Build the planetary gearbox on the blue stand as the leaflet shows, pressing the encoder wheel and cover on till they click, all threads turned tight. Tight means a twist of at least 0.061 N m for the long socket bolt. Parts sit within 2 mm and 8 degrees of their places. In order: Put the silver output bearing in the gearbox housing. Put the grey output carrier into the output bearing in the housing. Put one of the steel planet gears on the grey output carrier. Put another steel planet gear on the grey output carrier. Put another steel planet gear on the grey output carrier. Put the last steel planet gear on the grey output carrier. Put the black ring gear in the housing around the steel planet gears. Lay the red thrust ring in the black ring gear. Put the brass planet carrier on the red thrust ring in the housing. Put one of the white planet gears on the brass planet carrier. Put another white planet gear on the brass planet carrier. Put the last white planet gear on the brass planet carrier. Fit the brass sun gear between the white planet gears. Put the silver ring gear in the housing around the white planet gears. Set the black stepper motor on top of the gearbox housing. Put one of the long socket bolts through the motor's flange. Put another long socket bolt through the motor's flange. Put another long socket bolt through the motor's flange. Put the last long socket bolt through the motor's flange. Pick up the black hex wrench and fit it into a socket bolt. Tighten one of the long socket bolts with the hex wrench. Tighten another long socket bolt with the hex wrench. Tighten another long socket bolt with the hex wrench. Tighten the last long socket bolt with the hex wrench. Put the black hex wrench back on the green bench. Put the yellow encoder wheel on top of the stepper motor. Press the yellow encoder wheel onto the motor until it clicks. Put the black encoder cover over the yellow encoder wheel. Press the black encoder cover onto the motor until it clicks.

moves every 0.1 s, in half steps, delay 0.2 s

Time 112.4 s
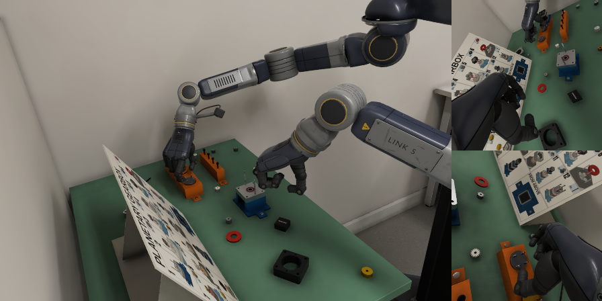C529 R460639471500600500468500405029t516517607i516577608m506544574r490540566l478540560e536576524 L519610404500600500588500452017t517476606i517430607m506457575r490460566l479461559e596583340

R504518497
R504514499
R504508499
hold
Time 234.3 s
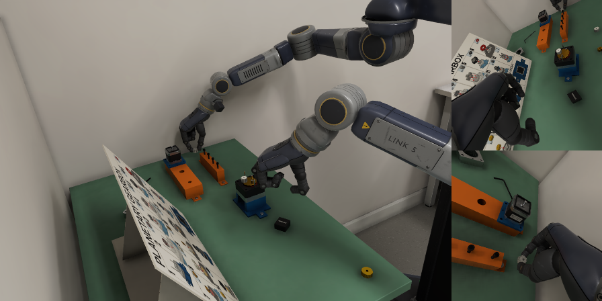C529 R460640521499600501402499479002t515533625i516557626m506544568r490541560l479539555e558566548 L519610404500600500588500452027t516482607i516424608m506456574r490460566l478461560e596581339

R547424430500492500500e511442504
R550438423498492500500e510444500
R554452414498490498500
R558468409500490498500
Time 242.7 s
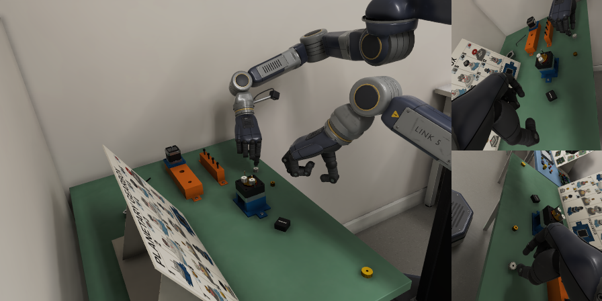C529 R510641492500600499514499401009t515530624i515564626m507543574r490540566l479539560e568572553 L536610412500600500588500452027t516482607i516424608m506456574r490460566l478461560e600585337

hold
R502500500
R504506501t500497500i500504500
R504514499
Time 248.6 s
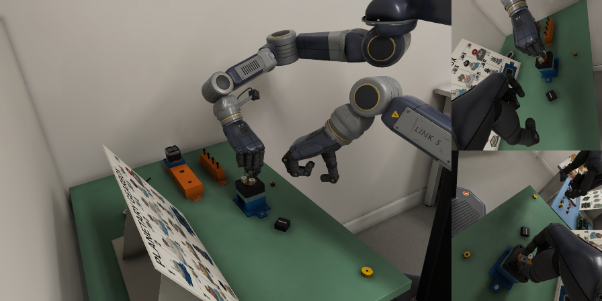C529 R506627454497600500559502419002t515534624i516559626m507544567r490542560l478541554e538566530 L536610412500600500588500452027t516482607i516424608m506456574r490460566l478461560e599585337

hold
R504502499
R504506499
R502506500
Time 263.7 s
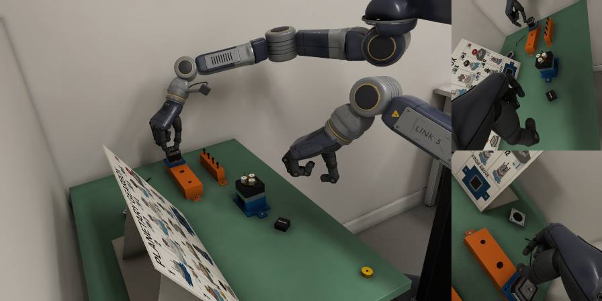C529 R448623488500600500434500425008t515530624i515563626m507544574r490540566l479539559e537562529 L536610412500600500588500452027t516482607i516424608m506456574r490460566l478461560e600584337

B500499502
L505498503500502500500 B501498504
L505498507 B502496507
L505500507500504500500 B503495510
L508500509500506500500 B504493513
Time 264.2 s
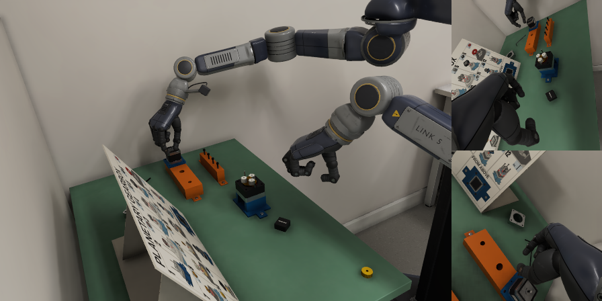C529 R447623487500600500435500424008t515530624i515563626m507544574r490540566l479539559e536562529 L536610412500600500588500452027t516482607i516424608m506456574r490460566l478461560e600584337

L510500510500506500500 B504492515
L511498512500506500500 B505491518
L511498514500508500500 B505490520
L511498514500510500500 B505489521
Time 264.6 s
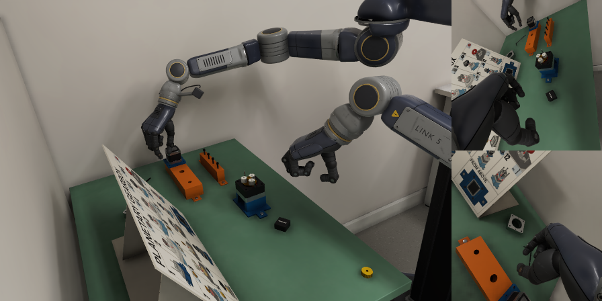C529 R443623481500600500438500421008t515530624i515563626m507544574r490540566l479539559e531563527 L536610412500600500588500452027t516482607i516424608m506456574r490460566l478461560e601584338

L513500516500510500500 B506489521
L514500518500508500500 B507489522
L513500516500508500500 B506489523
L513500514500510500500 B506489523
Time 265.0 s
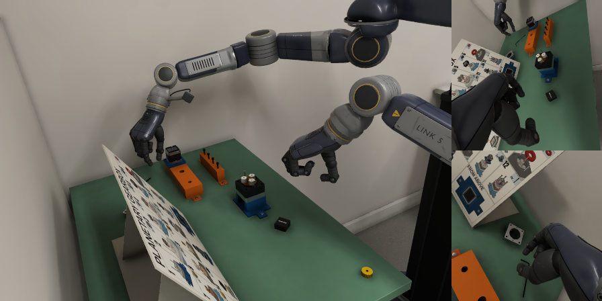C529 R437623472500600500443500418008t515530624i515563626m507544574r490540566l479539559e522562523 L536610413500600500588500452027t516482607i516424608m506456574r490460566l478461560e602584340

L513498516500510500500 B506489522
R504496501 L513498516500508500500 B506489521
L511498514500508500500 B505490519
L511500514500508500500 B505491518
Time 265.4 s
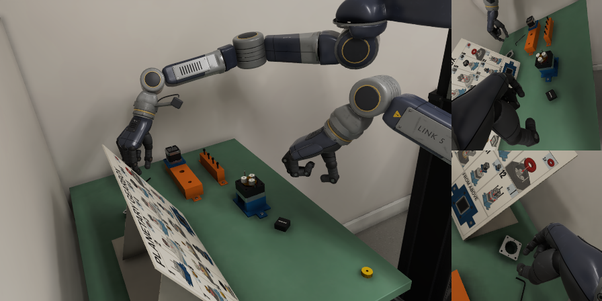C529 R431623460500600500449500414008t515530624i515563626m507544574r490540566l479539559e512562518 L536610412500600500588499452027t516482607i516424608m506456574r490460566l478461560e604584341

L511498512502506502500 B504492516
L510498508502504502500 B503493513
L507498507500504500500 B503494510
B502496508
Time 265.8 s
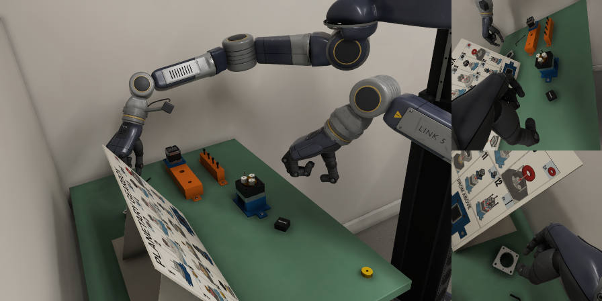C529 R427623452500600500454500411008t515530624i515563626m507544574r490540566l479539559e505562513 L536610412500600500588500452027t516482607i516424608m506456574r490460566l478461560e606585343

L503500504500502500500 B501497505
L504500501
hold
hold
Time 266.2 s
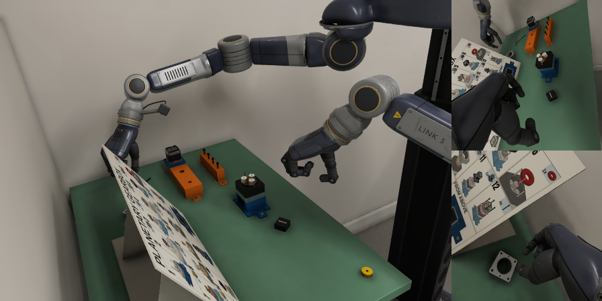C529 R425623449500600500456500410008t515530624i515563626m507544574r490540566l479539559e502562512 L535610412500600500588500452027t516482607i516424608m506456574r490460566l478461560e606585343

hold
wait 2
Rt500499500i500502500m499500501
Rt499490502i500512502m499500509
Rt499475502i502526502m498514535
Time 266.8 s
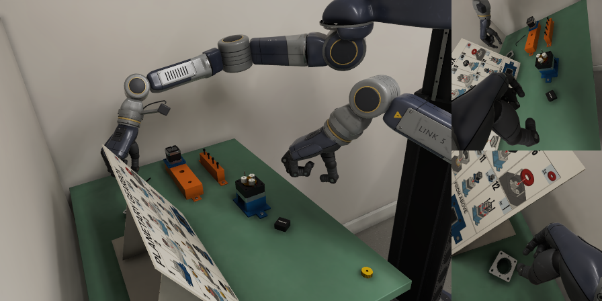C529 R425623449500600500456500410008t515530624i515563626m507544574r490540566l479539559e502562512 L535610412500600500588500452027t516482607i516424608m506456574r490460566l478461560e606585344

Rt500466500i504531500m498536547
Rt501469497i507528497m499557538
Rt501480497i506518497m502543516
Ri504509498m502526502
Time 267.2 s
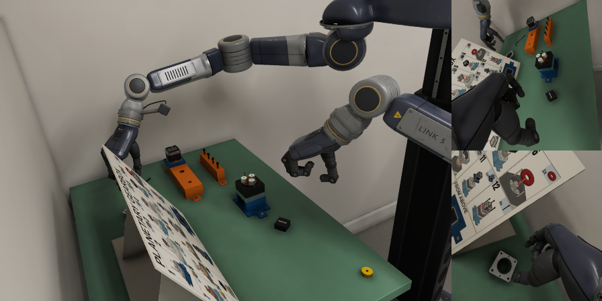C529 R425623449500600500456500410050t514508627i517588628m505556610r490540566l479539559e502562512 L535610412500600500588500452027t516482607i516424608m506456574r490460566l478461560e606585344

Rm502512499
hold
hold
hold
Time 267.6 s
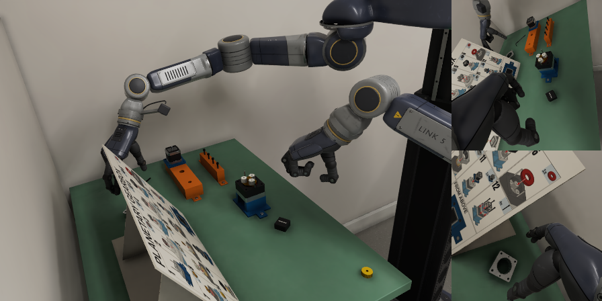C529 R425623449500600500456500410096t515488623i523605624m506603626r490540566l479539559e502562512 L535610412500600500588500452027t516482607i516424608m506456574r490460566l478461560e606585344

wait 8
R504514499t500511502i500489502m500492500
R504534499i500486502m500488500
R502558498i500493501m500489500
R502570498t500505500i500498499m500496500
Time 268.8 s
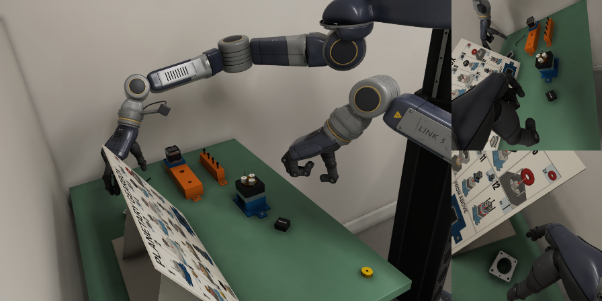C529 R426624449500600500455500410096t515490623i523603625m507605626r490540566l479539559e502563511 L535610412500600500588500452027t516482607i516424608m506456574r490460566l478461560e606585344

R504562497t500502501i500501500
R504540499t500513501i500494501m500494500r500500498l500501499e500518488
R504518499t500503500i500499500m500499500r500501500l500501500
Rt500514500i500493500m500493500r500500498l500501499
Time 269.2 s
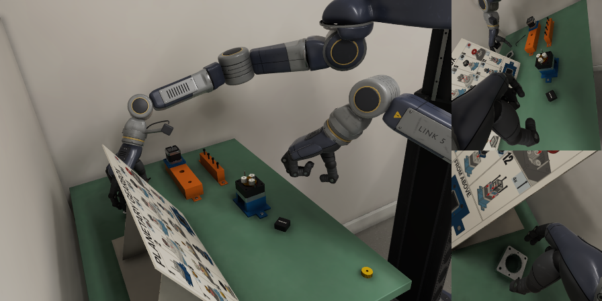C529 R425638449500600500456500410080t515500625i523594626m507595626r490540566l479539559e502572509 L535610412500600500588500452027t516482607i516424608m506456574r490460566l478461560e606585344

R504498499t500494499i500502499m500501500r500500501l500500501
Ri500501499
R504500499
R504508499
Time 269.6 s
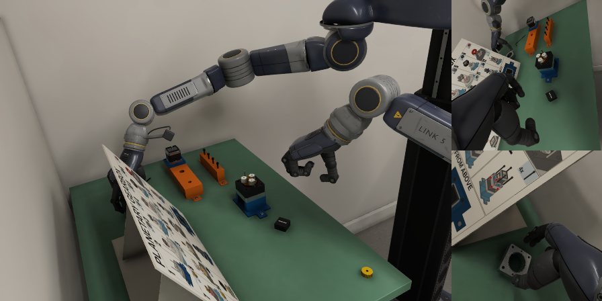C529 R425641449500600500455500410065t515510625i523589626m507590626r490540565l478540559e502572508 L535610412500600500588500452027t516482607i516424608m506456574r490460566l478461560e606585344

R504516499500498500500
R504522501
R504522501
R502520500
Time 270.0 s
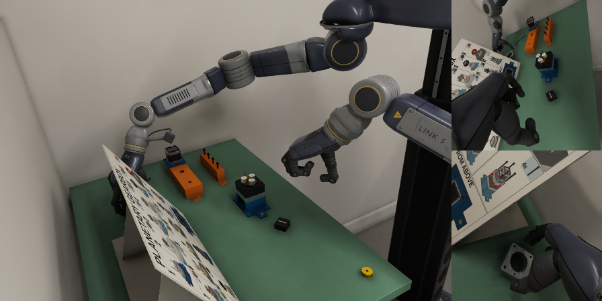C529 R426643449500600500456500410075t515501625i523592625m507592626r490540566l478539560e502574507 L535610412500600500588500452027t516482607i516424608m506456574r490460566l478461560e606585344

R502516500
hold
R504502499
hold
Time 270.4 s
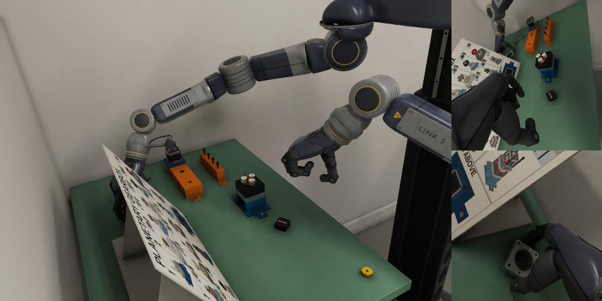C529 R426648449500600500456500410076t515501625i523592625m507592626r490540566l478539560e502577506 L535610412500600500588500452027t516482607i516424608m506456574r490460566l478461560e606585344

hold
Rt500503500i500494501m500496500
Rt500504500m500495500
Ri500495500m500495500
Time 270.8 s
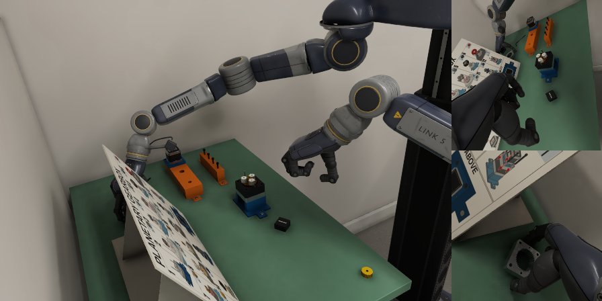C529 R426648449500600500456500410075t515501625i523592625m507592626r490540566l478539560e502577505 L535610412500600500588500452027t516482607i516424608m506456574r490460566l478461560e606585344

Rt500504500i500497500m500495500
Rt500504500i500497500m500495500
Rt500504500i500496500m500495500
Rt500504500i500496500m500495500
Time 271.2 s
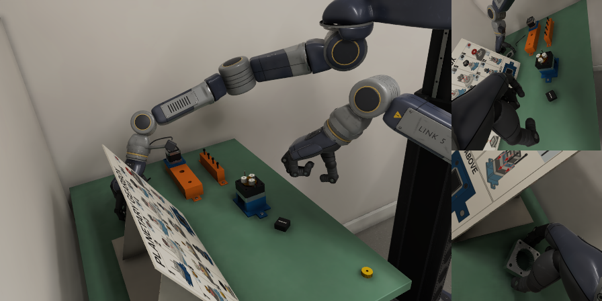C529 R426648449500600500456500410064t515506625i523585626m507586626r490540566l478539560e502577505 L535610412500600500588500452027t516482607i516424608m506456574r490460566l478461560e606585344

Rt500504500i500496500m500495500
Rt500499500i501500500m500499500
Rt500506500i500498500m500497499r500500499l501500499
Rt500514499i500495499m500494498r500500497l501500497
Rt501519498i499492499m500492498
Rr500500497l501500497
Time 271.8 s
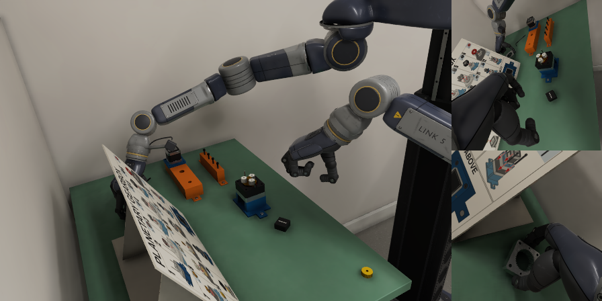C529 R426648449500600500456500410057t515509625i524581626m507581625r490540565l479539559e502577505 L535610412500600500588500452027t516482607i516424608m506456574r490460566l478461560e606585344

Rt501519498i499491499m499490498r500500497l500500498
Rl500500498
Rr500500497l500500498
Rl500501498
R504494501r500501497l500501498
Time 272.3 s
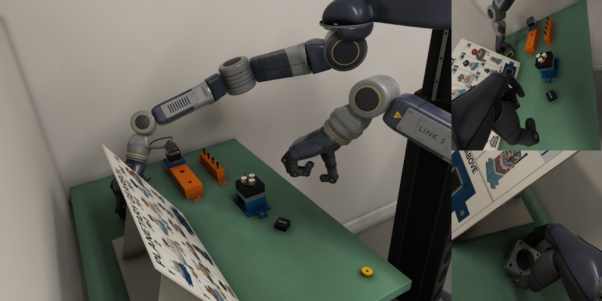C529 R426648449500600500456500410055t516511625i523581625m506580625r490540561l479539555e502577505 L535610412500600500588500452027t516482607i516424608m506456574r490460566l478461560e606585344

R504486501
R504478501r500501498l500501498
R511472504500498500500
R518466511500494500500
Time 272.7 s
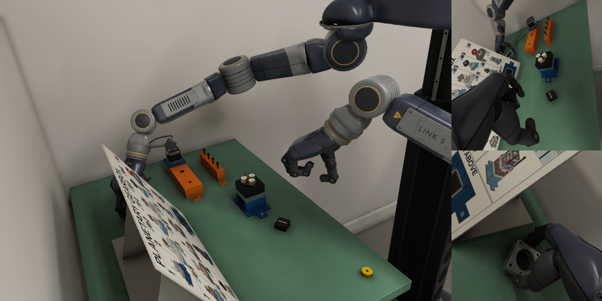C529 R426647449500600500456500410055t516511625i523581625m506580625r490541558l479540553e502577506 L535610412500600500588500452027t516482607i516424608m506456574r490460566l478461560e606585344

R532452518500484500500t500518498m500490498r499501499l500501499
R550442525500476500500e516470550
R565436528500472500500e522462559
R574436526500468498500e525466556
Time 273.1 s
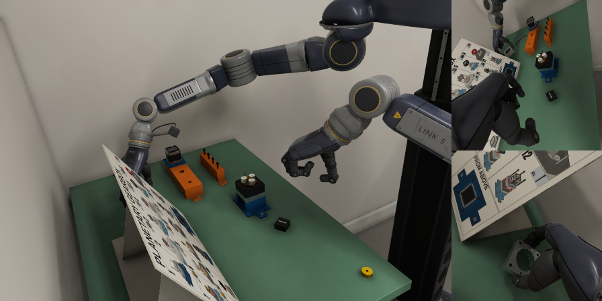C529 R431639452500600500464500407055t515510625i523581625m506580625r490542556l478542551e503573512 L535610412500600500588500452027t516482607i516424608m506456574r490460566l478461560e606585344

R582440521500468498500e526476550
R587446509500468498500e530478547
R593456498500468500500e526480540
R600468489500470500500e523484532
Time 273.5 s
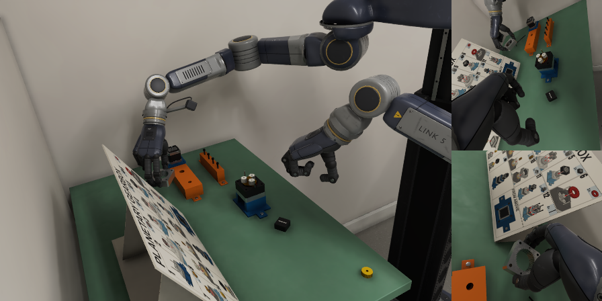C529 R446626457500600500486500401055t515510624i523580625m506580625r490542556l478542551e509566525 L535610412500600500588500452027t516482607i516424608m506456574r490460566l478461560e606585344

R600476482500470498500e519488525
R604484480500470498500e516494519
R604492480500472498500e521498522
R605496483500472498500e518496519
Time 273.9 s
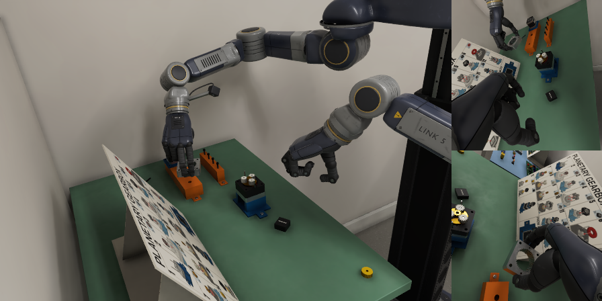C529 R467620454499600500509500400055t515510624i523580625m506580625r490542556l478542551e515562534 L536610412500600500588500452027t516482607i516424608m506456574r490460566l478461560e606585344

R606500489500470500500
R603502494500470500500
R591504496500472498500
R577506497500476498500e507506505
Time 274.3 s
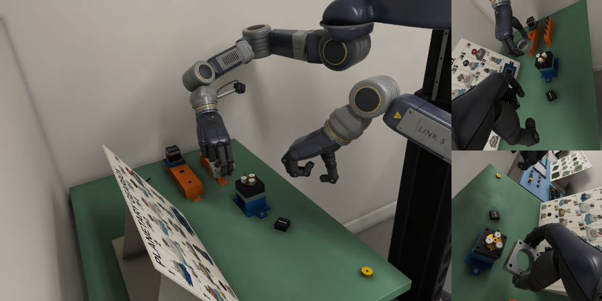C529 R490620451499600500531500405055t515510624i523580625m506580625r490542556l478542551e520561539 L535610412500600500588500452027t516482607i516424608m506456574r490460566l478461560e606585344

R551510498500486498500e505500505
R529512500500494500500e502506500
R512508500500496500500e500508500
Re498502498
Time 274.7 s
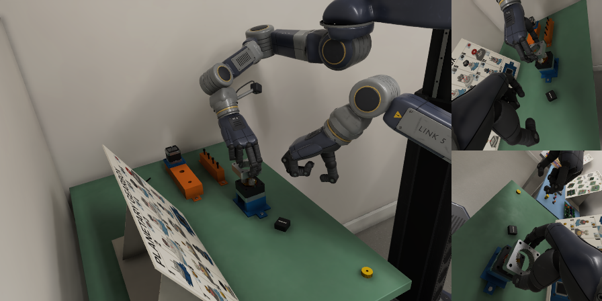C529 R503622451500600500544500410055t515510624i523580625m506580625r490542556l478542551e523562541 L535610412500600500588500452027t516482607i516424608m506456574r490460566l478461560e606585344

hold
hold
R504502499
R504508499
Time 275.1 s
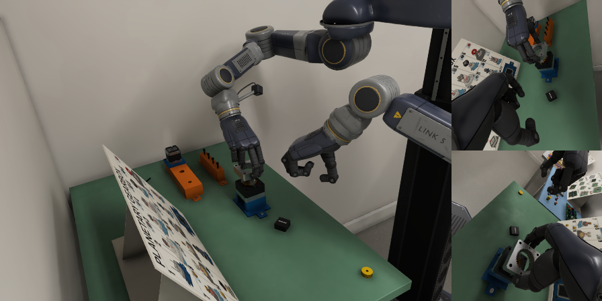C529 R504623451500600500545500411055t515510624i523580625m506580625r490542556l478542551e523563541 L535610412500600500588500452027t516482607i516424608m506456574r490460566l478461560e606585344

R504508499
hold
hold
R504500499
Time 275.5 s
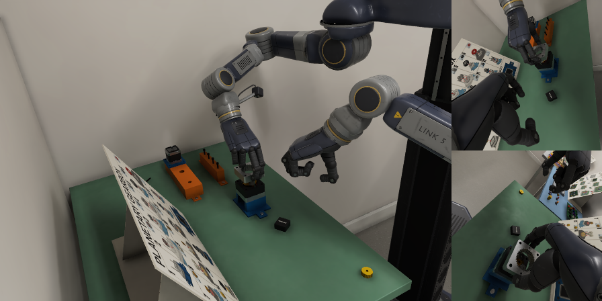C529 R504624451500600500545500411055t515510624i523580625m506580625r490542556l478542551e523564541 L535610412500600500588500452027t516482607i516424608m506456574r490460566l478461560e606585344

hold
R502500500
hold
R502500500
R502502500
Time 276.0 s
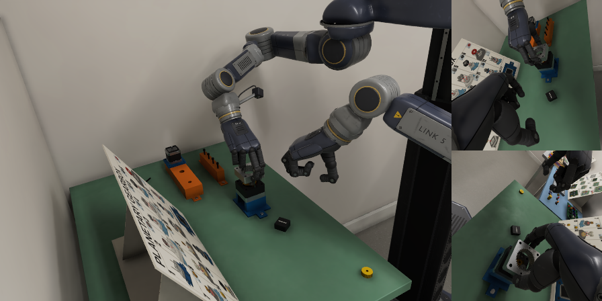C529 R504625451500600500545500411055t515510624i523580625m506580625r490542556l478542551e523564541 L535610412500600500588500452027t516482607i516424608m506456574r490460566l478461560e606585344

R502502500
hold
hold
R502500500
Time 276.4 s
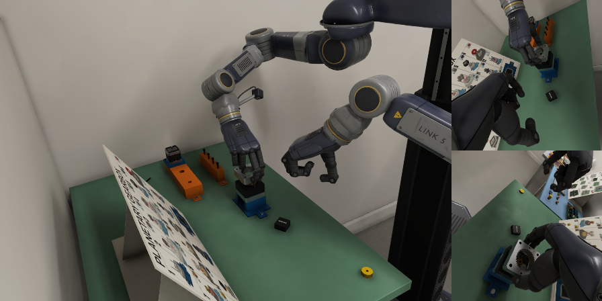C529 R504625451500600500545500411055t515510624i523580625m506580625r490542556l478542551e523565541 L535610412500600500588500452027t516482607i516424608m506456574r490460566l478461560e606585344

R502504500
hold
R502500500
R502500500
R502500502
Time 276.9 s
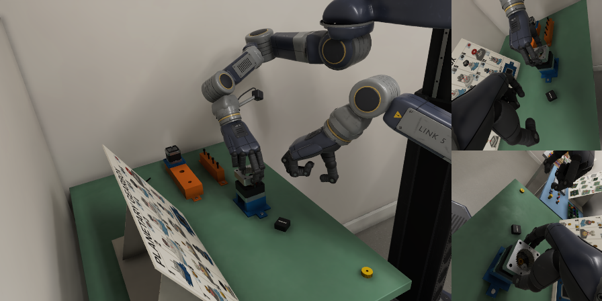C529 R504626451500600500545500411055t515510624i523580625m506580625r490542556l478542551e523565541 L535610412500600500588500452027t516482607i516424608m506456574r490460566l478461560e606585344

R502500500
R502500500
R502502500
R504504501
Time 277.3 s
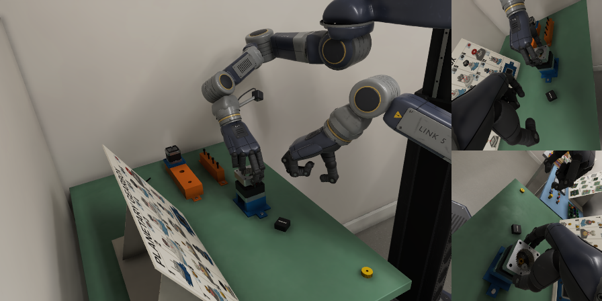C529 R504626451500600500545500411055t515510624i523580625m506580625r490542556l478542551e523566541 L535610412500600500588500452027t516482607i516424608m506456574r490460566l478461560e606585344

hold
R504500499
hold
hold
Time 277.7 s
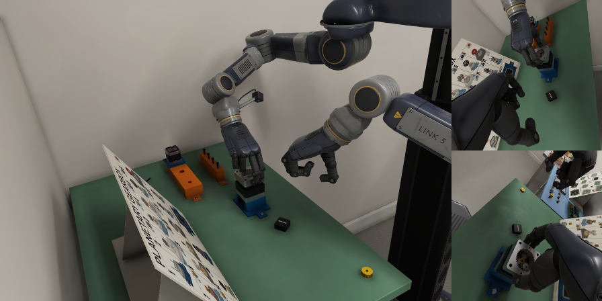C529 R504627451500600500545500411055t515510624i523580625m506580625r490542556l478542551e523566541 L535610412500600500588500452027t516482607i516424608m506456574r490460566l478461560e606585344

R504504499
R504510499
R502508500
R504502499
R504500501
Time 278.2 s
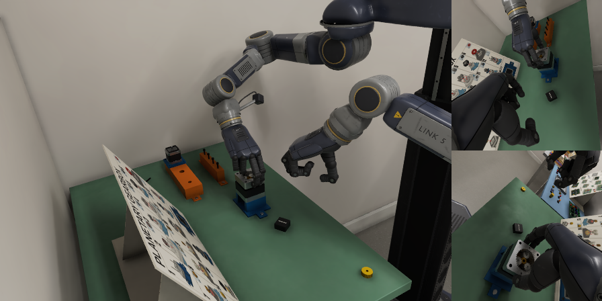C529 R504629451500600500545500411055t515510624i523580625m506580625r490542556l478542551e523567541 L535610412500600500588500452027t516482607i516424608m506456574r490460566l478461560e606585344

hold
R502500502t502519498i499491499m500491499r500501500
R500500500
R502500498
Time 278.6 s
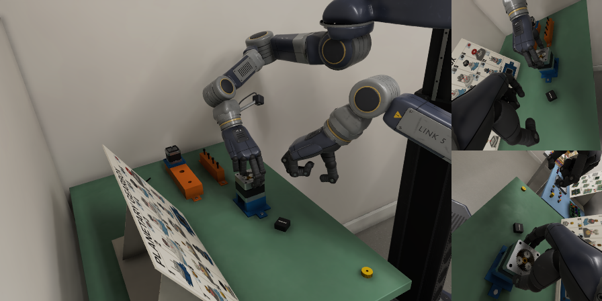C529 R504630451500600500545500411055t515510624i523580625m506580625r490542556l478542551e523567541 L535610412500600500588500452027t516482607i516424608m506456574r490460566l478461560e606585344

hold
R504500499
hold
hold
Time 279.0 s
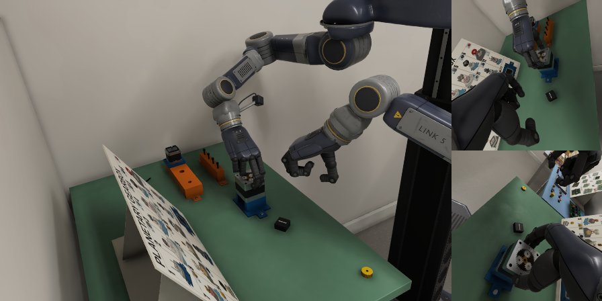C529 R504630451500600500545500411055t516510625i523580625m506580626r490543556l478542551e523568541 L535610412500600500588500452027t516482607i516424608m506456574r490460566l478461560e606585344

hold
R502498502t500509499i500495500m500495499
Rt500501500i500500501m500499500
Rt500499500i500502500m500502500
Rt500498500i500503500m500503500
Rt500497500i500504499m500504500
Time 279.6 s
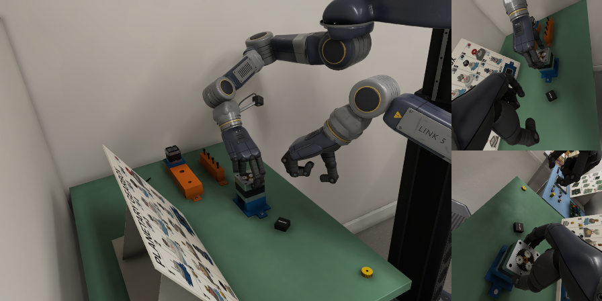C529 R504630451500600500545500411056t516509624i523581626m506581626r490543556l478542551e523568541 L535610412500600500588500452027t516482607i516424608m506456574r490460566l478461560e606585344

Rt500495500i500505500m500506500r500499502l500499501
Rt500497500i500504500r500499504l501497503
Rl500499504
R504494499t500501500r500499506l500500504e495490497
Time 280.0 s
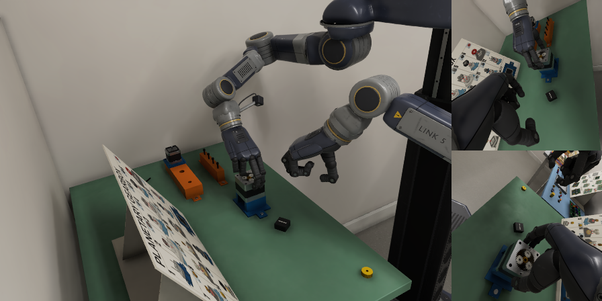C529 R504630451500600500545500411066t515505625i523587625m506587626r490542557l478541551e523568541 L535610412500600500588500452027t516482607i516424608m506456574r490460566l478461560e606585344

R504488499r500499505l501499504
R502480500r500499505l501499504
R502472500r500500502l501499503
R502472500r500500501
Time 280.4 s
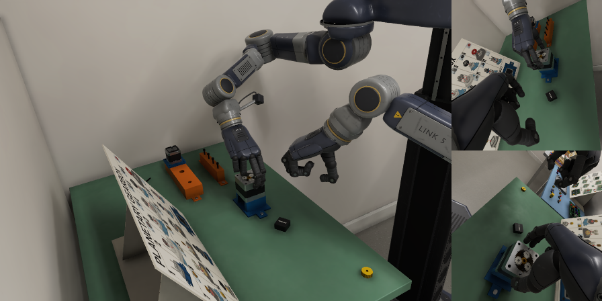C529 R504629451500600500545500411067t515505624i523588625m506588626r490540564l478540557e523566541 L535610412500600500588500452027t516482607i516424608m506456574r490460566l478461560e606585344

R502478500r500500501l500500501
R502486500
hold
hold
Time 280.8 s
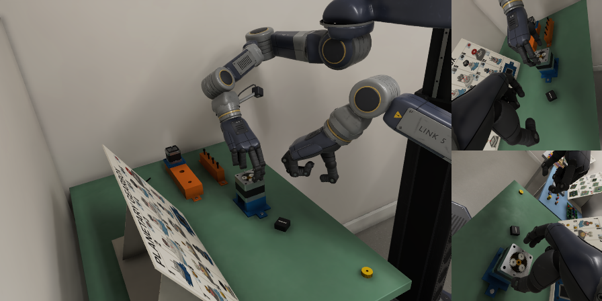C529 R504623451500600500545500411067t515505624i523588625m506588626r490540566l479539559e523564541 L535610412500600500588500452027t516482607i516424608m506456574r490460566l478461560e606585344

hold
R504488501
R504476499
R504472499e495478497
R502468500e495476497
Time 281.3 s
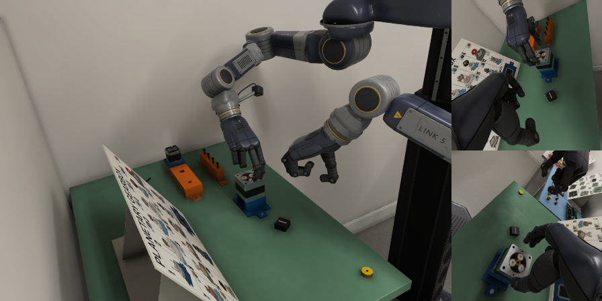C529 R504622451500600500545500411067t515505624i523588625m506588626r490540566l478539559e523564541 L535610412500600500588500452027t516482607i516424608m506456574r490460566l478461560e606585344

R502458500
R502452500
R504456499
R504466499
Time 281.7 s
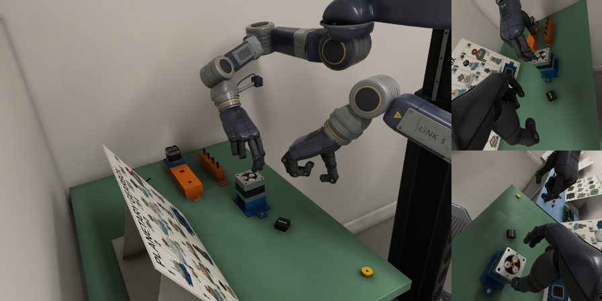C529 R504615451500600500545500411067t515505624i523588625m506588626r490540566l478539559e523559541 L535610412500600500588500452027t516482607i516424608m506456574r490460566l478461560e606585344

R502482500
hold
R502498502
hold
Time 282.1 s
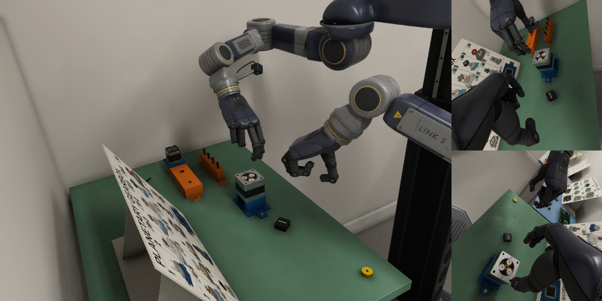C529 R504608450500600500545500411067t515505624i523588625m506588626r490540566l478539559e523557541 L535610412500600500588500452027t516482607i516424608m506456574r490460566l478461560e606585344

hold
B500501499
L501498496500498500500 B499502496
L500498492500496500500 B498503493
R504498499 L498498490500496500500 B497505490
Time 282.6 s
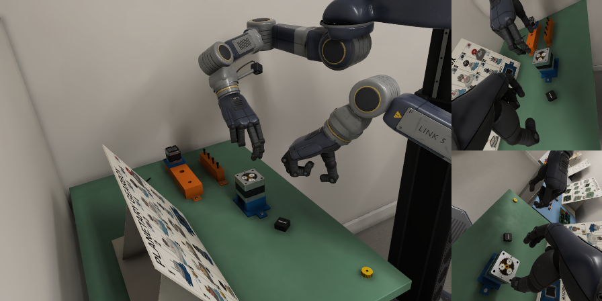C529 R504608451500600500545500411067t515505624i523588625m506588626r490540566l478539559e523557542 L535610412500600500588500452027t516482607i516424608m506456574r490460566l478461560e606585343

L498500490500496500500 B497506487
L498500488500494500500 B496508485
L495500487500492500500 B495509483
L495498485500492502500 B495509481
